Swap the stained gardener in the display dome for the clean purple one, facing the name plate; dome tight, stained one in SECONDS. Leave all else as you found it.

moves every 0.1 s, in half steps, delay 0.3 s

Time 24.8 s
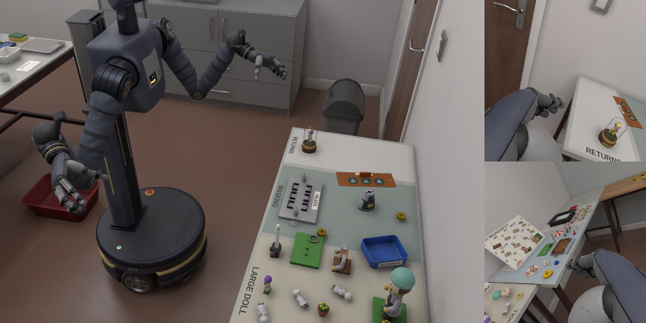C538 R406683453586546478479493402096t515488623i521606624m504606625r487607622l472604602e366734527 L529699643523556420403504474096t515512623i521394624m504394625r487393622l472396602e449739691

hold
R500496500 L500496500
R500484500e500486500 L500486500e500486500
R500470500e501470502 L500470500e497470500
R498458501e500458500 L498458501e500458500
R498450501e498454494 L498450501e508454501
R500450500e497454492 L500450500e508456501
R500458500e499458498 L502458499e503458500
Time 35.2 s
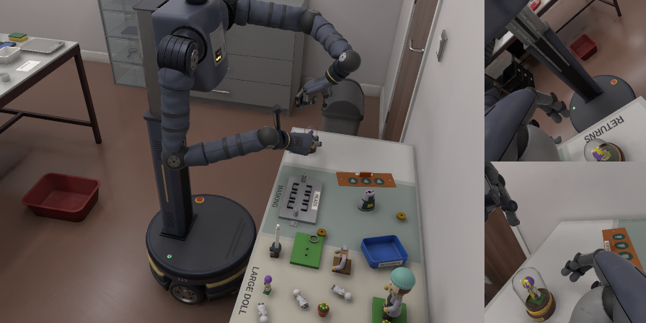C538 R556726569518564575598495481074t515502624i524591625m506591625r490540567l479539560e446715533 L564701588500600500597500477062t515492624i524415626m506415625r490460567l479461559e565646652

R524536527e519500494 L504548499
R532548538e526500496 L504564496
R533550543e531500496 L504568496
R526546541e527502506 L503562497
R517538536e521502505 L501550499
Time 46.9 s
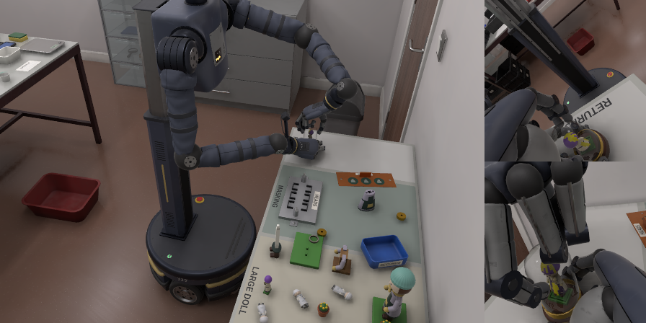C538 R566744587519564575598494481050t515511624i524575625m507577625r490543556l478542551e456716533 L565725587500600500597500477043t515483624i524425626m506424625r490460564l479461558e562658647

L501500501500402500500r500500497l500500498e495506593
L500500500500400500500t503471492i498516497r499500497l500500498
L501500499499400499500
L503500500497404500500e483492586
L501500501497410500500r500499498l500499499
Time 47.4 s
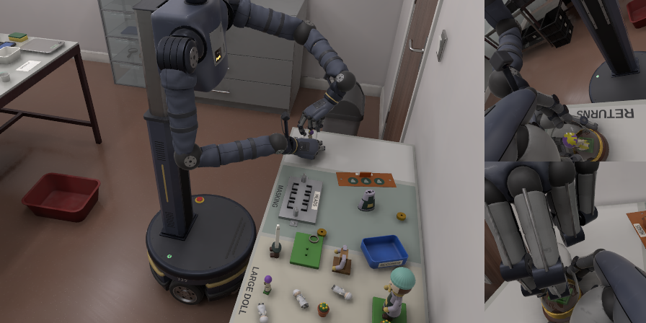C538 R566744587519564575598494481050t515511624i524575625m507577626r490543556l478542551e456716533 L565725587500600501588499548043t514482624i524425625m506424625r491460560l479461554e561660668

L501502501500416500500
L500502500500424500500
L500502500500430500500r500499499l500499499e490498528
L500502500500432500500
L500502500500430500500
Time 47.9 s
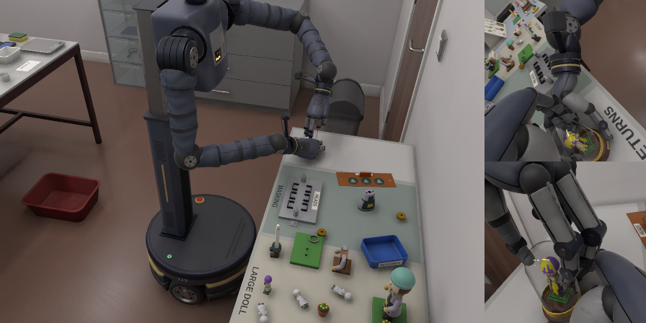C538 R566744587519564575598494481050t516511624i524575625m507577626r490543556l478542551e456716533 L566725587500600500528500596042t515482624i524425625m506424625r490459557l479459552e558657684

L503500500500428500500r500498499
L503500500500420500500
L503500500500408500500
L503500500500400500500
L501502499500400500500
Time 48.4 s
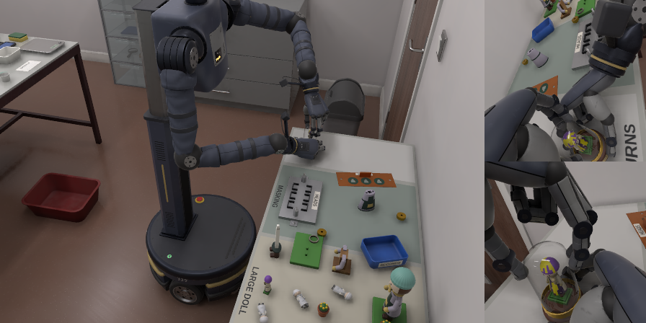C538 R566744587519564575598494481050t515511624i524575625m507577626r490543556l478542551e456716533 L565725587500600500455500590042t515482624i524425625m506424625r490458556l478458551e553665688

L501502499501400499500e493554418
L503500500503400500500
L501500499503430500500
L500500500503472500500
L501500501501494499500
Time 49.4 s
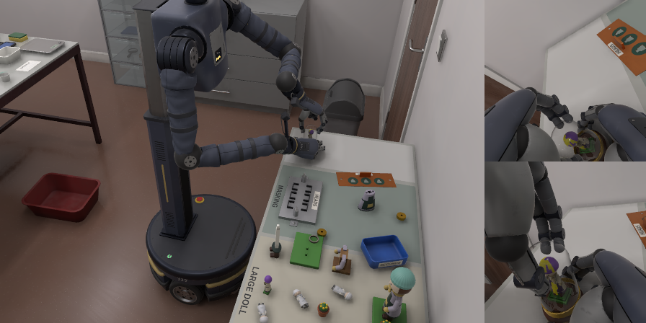C538 R566744587519564575598494481050t515511624i524575625m507577626r490543556l478542551e456716533 L565725587500600500400500495042t515482624i524425626m506424625r490457556l478458551e549683666

L501500501500516500500t499502500i500497500m500497500
L500502500500544500500t499503500i500497500m500496500e511474542
L500502500500582500500t499509500i500492500m500492500r500501502l500501502
L501500501500604500500t500507500m500494500r500502506l500501503
L500500500499610501500t500504500m500497500r500501504l501503504e510434577
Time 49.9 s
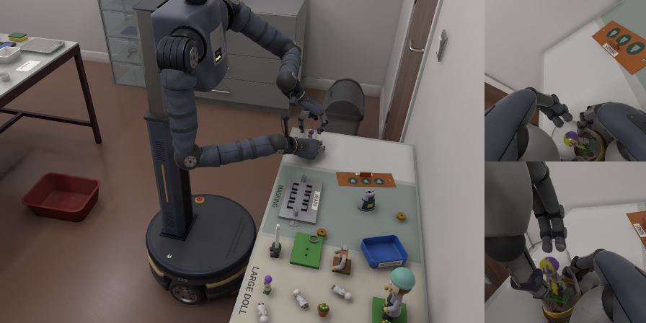C538 R566744587519564575598494481050t516511624i524575625m507577626r490543556l478542551e456716533 L566725587500600500400500502048t515485624i524423626m506422626r490457556l478458551e549682668

L500500500499602501500r500503504l501501505
L500500500499592501500t500499500i499500500r500502504l500500503e518428532
L499500499499584501500l500500503
L501498499499576501500
L503500500499568501500r500500502l500500502
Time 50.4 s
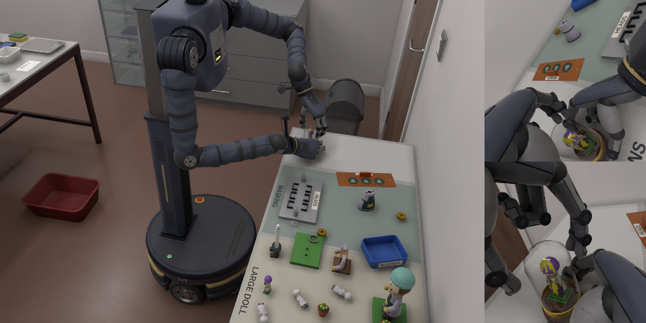C538 R566744587519564575598494480050t516511624i524575625m507577626r490543556l478542551e456716533 L566725587500600501440499580062t515492624i524415626m506415626r490459561l479461556e553667687

L503500500499566501500r500499501
L503500500500568500500r500499501
L501498499500570500500e504524472
L499500499499574501500e499544466
L500502500499586501500
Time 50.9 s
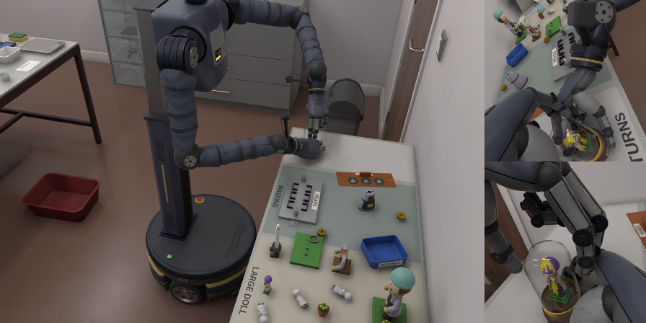C538 R566744587519564575598494481050t516511624i524575625m507577626r490543556l478542551e456715533 L566726587500600501513499599061t515491624i523415626m506415626r490460565l478461559e559654684

Rt500520498i499493499 L501500499500600500500
L500500497500608500500
L500500497500608500500e514494399
L501500499500608500500
L503500500501606499500e507474397
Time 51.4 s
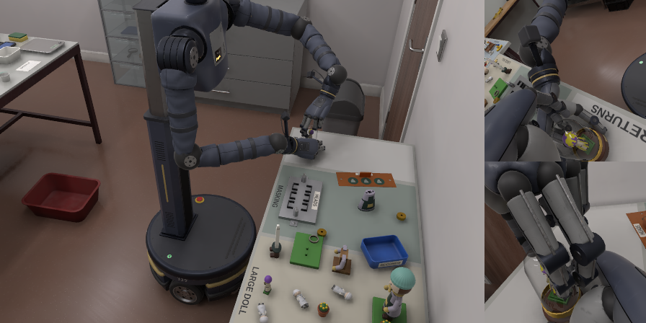C538 R566744587519564575598494480050t515511625i524575625m507577626r490543556l478542551e456716533 L566725587500600500582500557061t515491624i523415626m506415626r491460565l478460559e561661667

L501502501501572499500
L503500500501528499500
L503502503501506499500
hold
hold
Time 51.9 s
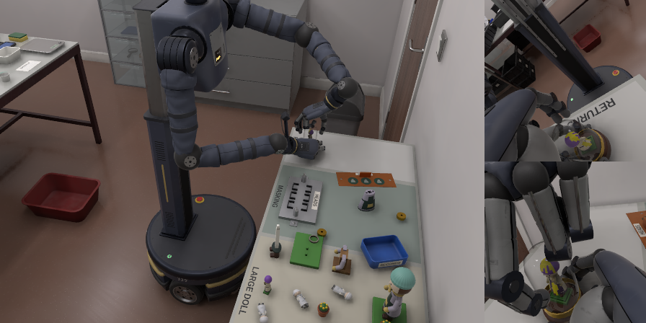C538 R566744587519564575598494481050t515511625i524575625m507577626r490543556l478542551e456716533 L565725587499600499598501480061t515491624i523415626m506415626r491460565l478460559e562657648

hold
Lt500495500i500504500m500505500
hold
Li500504500m500505500
Lt500496500i500505500m500505500
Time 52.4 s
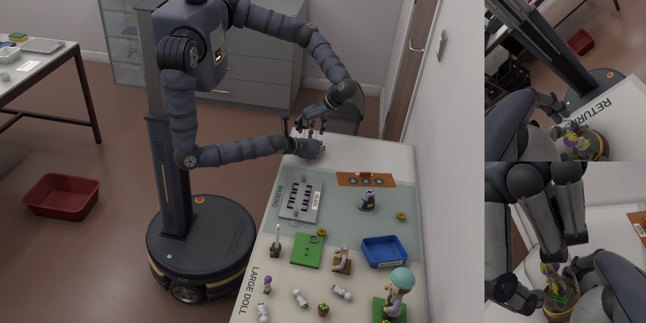C538 R566744587519564575598494481050t515511625i524575625m507577626r490543556l478542551e456716533 L566726587500600500597500477061t515491624i523415626m506415626r491460565l478460559e562657647

Lt500496500i500505500m500506500
Lt500496500i500505500m500506500
Lt500501500i500505500m500500499
Lt500493499i500504499m500504498
Lt501481496i500508498m500509497r500500498l501500498
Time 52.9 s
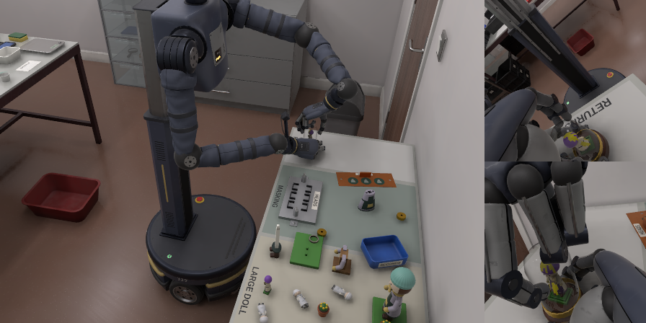C538 R566744587519564575598494481050t515512625i524575625m507577626r490543556l478542551e456716533 L566726587500600500597500477048t515485624i523422626m506423626r491460565l478460559e562657647

Lt502471493i499512497m500514496r500500497
L501500499500484500500t503472493i499513497m500514496l501500497
L500500500500446500500t503472493i498515497m500516496r500500497
L500500500499414499500r500500497l500500498e502506579
L501498501499402499500l500500498
L501498501500400500500r499500497l500500498
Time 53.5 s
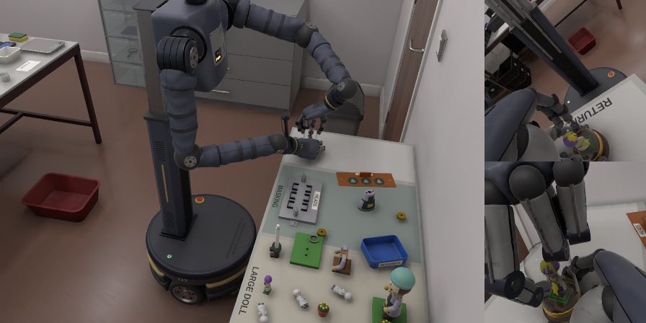C538 R566744587519564575598494481050t515512625i524575625m507577626r490543556l478542551e456716533 L566726587500600500598500482043t515482624i524424625m506424625r491460563l479460557e562657648

L501500499499400501500e487500593
L503500500500402500500t503471493r500499497l500499498
L501500501500408500500
L501500501499414499500e489480559
L501500501499422499500r499499499l500499498
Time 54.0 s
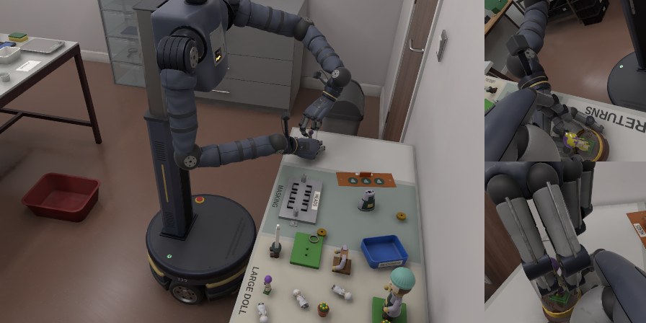C538 R566744587519564575598494481050t515512625i524575625m507577626r490543556l478542551e456715533 L566725587500600501569499572043t515483624i524425625m506425625r490460559l479460554e560658676

L500500500500430500500e491490532
L500500500500434500500
L500500500500432500500r500498499
L500500500500432500500
L500500500500428500500
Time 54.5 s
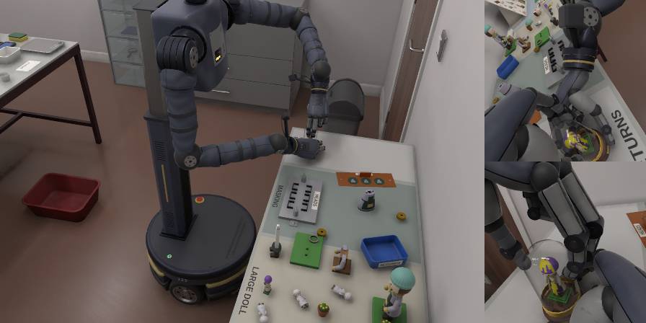C538 R566744587519564575598494481050t515512625i524575625m507577626r490543556l478542551e456716533 L566725587500600501507499600043t515483624i524425625m506425625r490459557l478459551e558655686

L501500499500416500500
L501500499500404500500
L501500499501400499500
L501500499501400499500e494558427
L501500499501400499500
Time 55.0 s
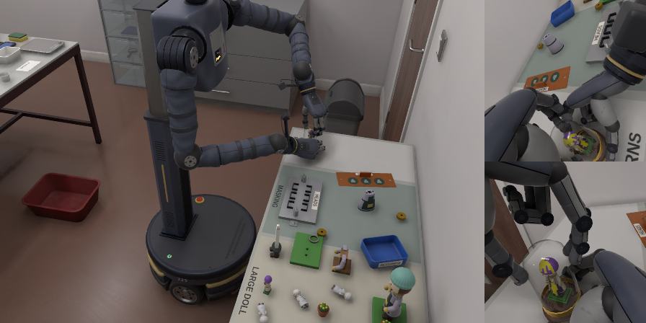C538 R566744587519564575598494481050t515512625i524575625m507577626r490543556l478542551e456716533 L565725587499600500435500576043t515483624i524425625m506425625r490457556l478458551e553669685

L500500500503410500500
L500500500503446500500
Rt502519497 L500500500501482499500
hold
hold
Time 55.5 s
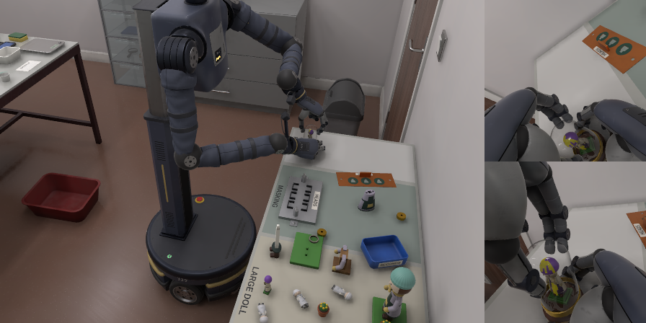C538 R566744587519564575598494481050t515512625i524575625m507577626r490543556l478542551e456716533 L566725587500600499400500503043t515483624i524425625m506425625r490457556l478458551e550681669

hold
Lt503472493i498514498m499514496
Lt501486498i499507499m500507498
L501500501500504500500t500501500i500500499m501500500
L501500501500510500500t500502500i500498500m501498500e507488510
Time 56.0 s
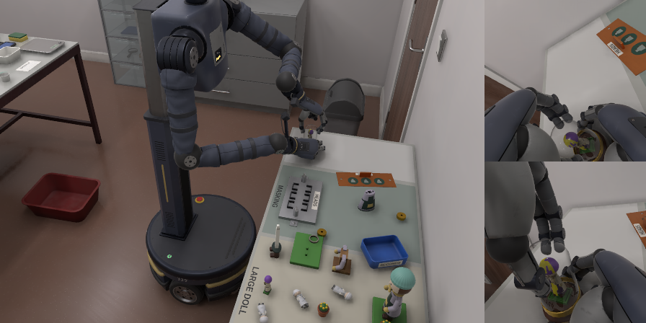C538 R566744587519564575598494481050t515512624i524575625m507577626r490543556l478542551e456715533 L565725587500600500400500496043t515483624i524425625m506425625r490457556l478458551e550682666

L500500500500522500500t500502500i500497500m500497500
L500500500500558500500t499503500i500496500m500496500
L500502500501592501500t499508500i500492500m500492500r500502502l500501502
L501500501500606500500t499506500i500494500r500501504l500501503e511438584
L501500501499606501500m500496500r500503504l501503504
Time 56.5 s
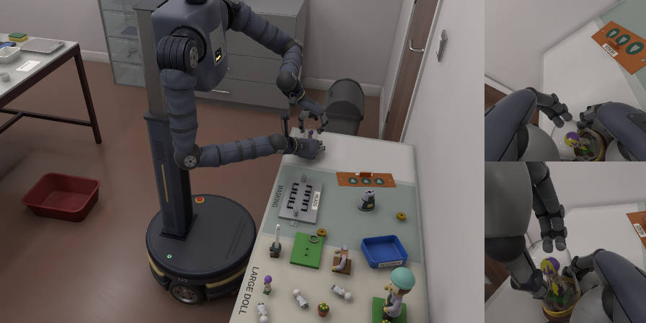C538 R566744587519564575598494481050t516512624i524575625m507577626r490543556l478542551e456715533 L565725587500600500401500511049t516486624i524422625m507422625r490457556l478458551e551679672

L500500500499598501500r500501506l501501505
L499500499499590501500r500500504e518428526
L500500500499582501500t500499500r500500504l500500503
L503498500499572501500
L503498500499566501500r500500502l500500502
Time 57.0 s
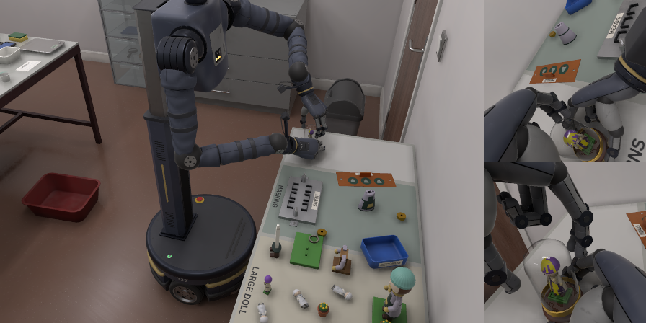C538 R566744587519564575598494481050t516512624i524575625m507577626r490543556l478542551e456716533 L565726587500600501451499587062t515492624i524415625m507415625r490460562l479461556e555661688

L504498499499564501500
L501500499499566501500r500500501
L501500499500568500500e501534472
L499500499500572500500
L500502500499586501500
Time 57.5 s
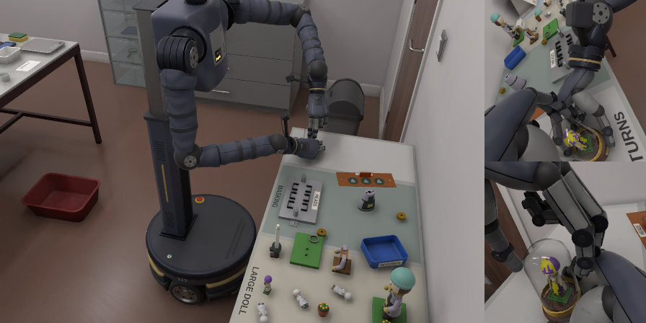C538 R566744587519564575598494481050t516512624i524575625m507577626r490543556l478542551e456716533 L566725587500600501509499600061t515491624i524415625m507415625r490459565l478461559e559652685

L501502499500602500500
L500502497500608500500
L500500500500608500500
L500500500500608500500e508486396
L503500500501604499500e505474401
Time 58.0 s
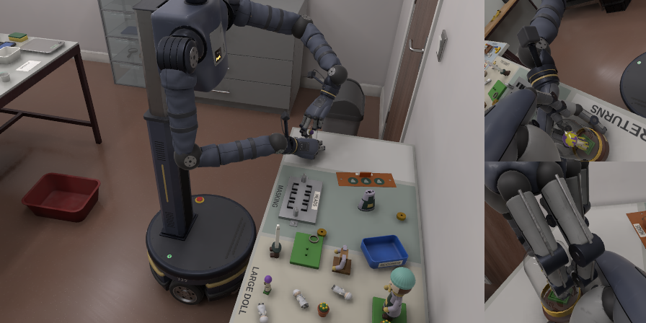C538 R566744587519564575598494480050t516512624i524575625m507577626r490543556l478542551e456716533 L566726587500600500577500564061t515491624i524415625m507415625r490460566l478461559e561659671

Rt500519498m499490498 L503500500501568499500
L503500500501526499500
hold
hold
hold
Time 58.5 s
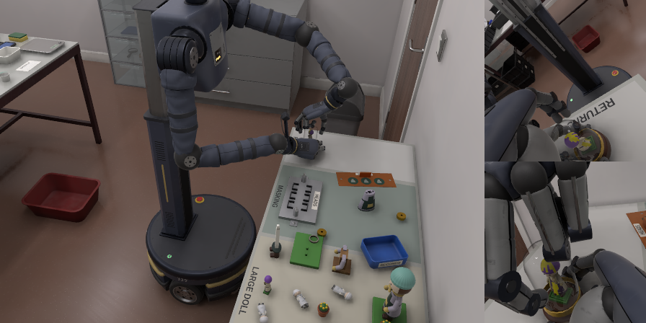C538 R566744587519564575598494481050t515512624i524575625m507577626r490543556l478542551e456716533 L565725587499600500597501478061t515491624i524415625m507415625r490460566l478461559e562656647

hold
Lt500495500i500505500m500505500
hold
Li500505500m500505500
Lt500496500i500505500m500505500
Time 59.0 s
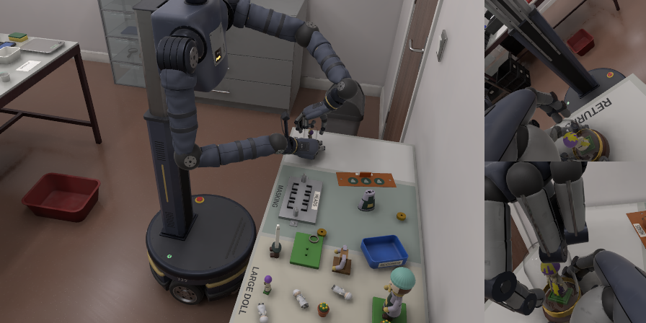C538 R566744587519564575598494481050t515512624i524575625m507577626r490543556l478542551e456716533 L566725587500600500597500477061t515491624i524415625m507415625r490460566l478461559e562656647

Lt500496500i500505500m500505500
Lt500496500i500505500m500505500
Li499501500m500502500
Lt501486498i499506499m499506498r500500498l501500498
Lt502475494i499511498m499511496r500500497
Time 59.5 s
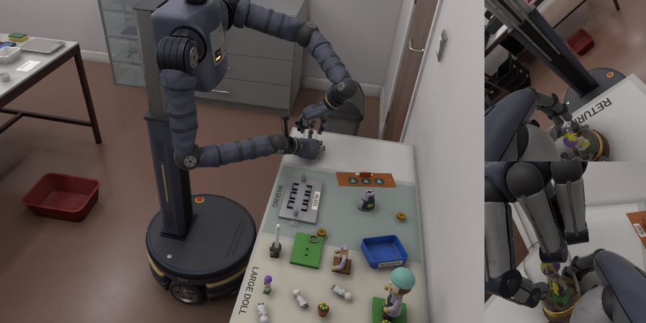C538 R566744587519564575598494481050t515512624i524575625m507577626r490543556l478542551e456716533 L566725587500600500597500477047t515485625i524423625m507423626r490460566l478461559e562656647

Lt502471493i499514498m499514496l501500497
L500502500500480500500t502473493r500500497
L500500500500442500500t502472493i498516497m500516496r500500497l501500498
L500500500500412500500r500500497l501500498e502506579
Rt502519497m499489497 L501500501500402500500r500500497l500500498
L501500501500402500500
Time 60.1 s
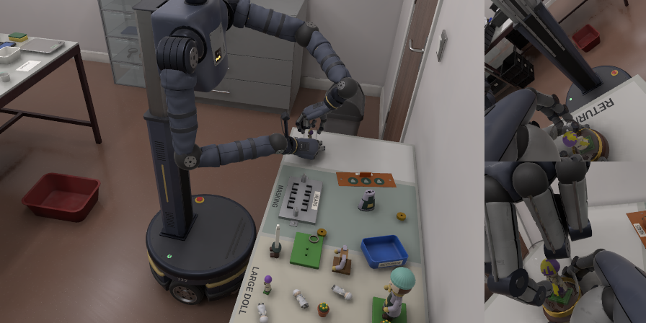C538 R566744587519564575598494481050t515512624i524575625m507578626r490543556l478542551e456716533 L566725587500600500600500497043t515482624i524424625m506424625r490460562l479461556e562658652

L501502499500400500500r500499497l500500498e487496593
L501502499499402499500
L501502501499408499500
L501502501500416500500i498515497r499499499l500499499
L503502500500424500500e495472537
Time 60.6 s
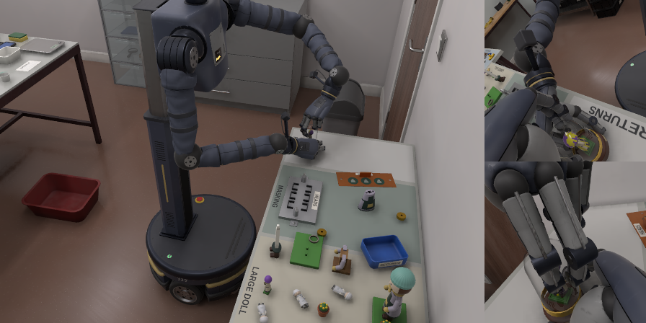C538 R566744587519564575598494481049t515512624i524575625m507578625r490543556l478542551e456716533 L566725587500600501568500574043t515482624i524425625m506424625r490459558l479461553e561658672

L501502501500432500500e494484527
L501502501500436500500r500499499l500499499
L500502500500434500500
L500502500501432501500
L503502500500428500500
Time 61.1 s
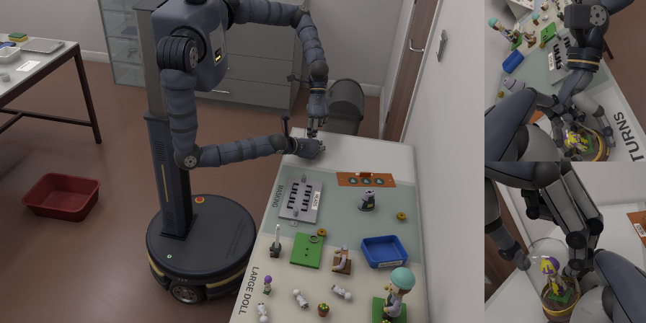C538 R566744587519564575598494481050t516512624i524575625m507578625r490543556l478542551e456715533 L565725587500600500495500600043t515482624i524425625m506424625r490458557l478459552e558654687

L503502500501416499500
L503502500501404499500
L503502500500400500500
L503502500500400500500e494558427
L500502500503400500500
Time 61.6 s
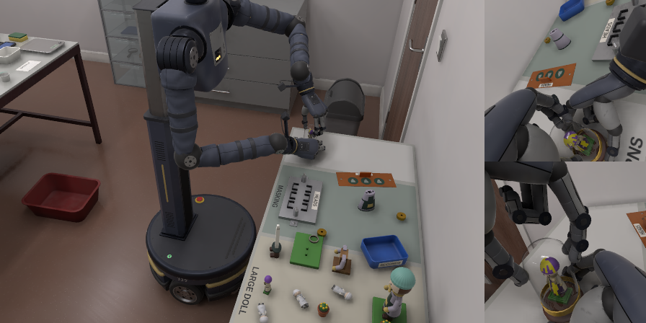C538 R566744587519564575598494481050t515512624i524575625m507578625r490543556l478542551e456715533 L565725587500600500435500576043t515482624i524425625m506424625r490458556l478459551e554664687

L500500500503410500500
L500498500503446500500
L500496500503482500500
L500494500
L500494500
